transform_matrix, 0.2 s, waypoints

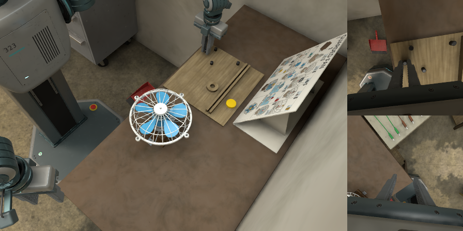R 511 -268 239, 0 0 -100, -72 -70 0, 51. L 434 557 31, 0 0 -100, 100 1 0, 13. Base. Camera 841 -210 952, -29 40 -87, 78 63 3
right matrix: 0.698 -0.716 0.000 0.511 -0.716 -0.698 0.001 -0.268 0.000 -0.001 -1.000 0.239; gripper: 0.051
left matrix: -0.006 1.000 0.001 0.434 1.000 0.006 0.000 0.557 0.000 0.001 -1.000 0.031; gripper: 0.013
base: 0.000 0.000 0.000

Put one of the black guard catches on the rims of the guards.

left matrix: -0.005 1.000 0.001 0.437 1.000 0.005 0.000 0.535 0.000 0.001 -1.000 0.067; gripper: 0.000
